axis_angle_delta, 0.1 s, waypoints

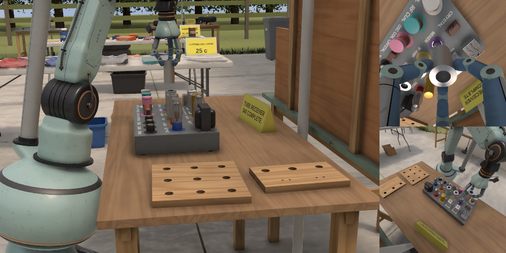R 413 247 242, 3 2 -100, 99 -17 3, 34, tips 0 -25 146, 22 13 146, -22 12 146. Base. Camera -421 -1279 459, 50 83 -26, 85 -52 -2

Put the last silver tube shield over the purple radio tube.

position: -0.7 -1.3 -0.9; rotation: -0.51 0.85 -0.16 1.2; gripper: 2.0; thumb: 0.0 1.2 -0.5; index: -1.6 -1.0 -0.7; middle: 1.5 -0.9 -0.7
base: 0.0 0.0 0.0
